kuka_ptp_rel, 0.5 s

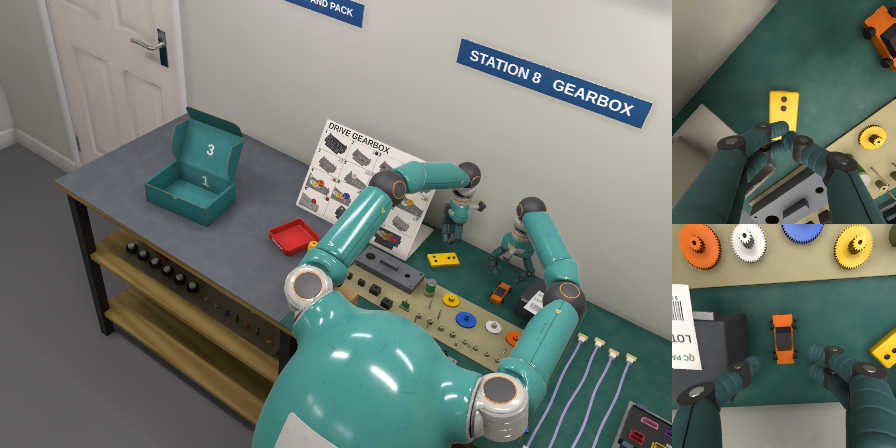R joints 122 33 -75 49 94 -94 -47, 654 -62 85, 0 0 -100, 1 100 0, 48, tips 0 -33 145, 12 32 146, -12 32 146. L joints 143 34 -138 49 -31 74 -112, 669 132 95, 0 0 -100, -70 -71 0, 0, tips 0 6 145, 12 -3 146, -12 -3 146. Torso joints 357. Base. Camera -697 -295 1273, 65 40 -64, 58 -81 9

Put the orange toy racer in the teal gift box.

R: PTP_REL {A1 -4.47, A2 -0.34, A3 -0.17, A4 1.81, A5 -2.34, A6 3.86, A7 0.87}
L: PTP_REL {A1 0.07, A2 0.13, A3 0.13, A4 0.24, A5 -0.18, A6 -0.07, A7 0.13}
L: GRIP(47.6)
L: SET_thumb({thumb_x 0.0, thumb_y 31.4, thumb_z 2.1})
L: SET_index({index_x 0.0, index_y -35.8, index_z 2.0})
L: SET_middle({middle_x 0.0, middle_y -36.3, middle_z 2.0})
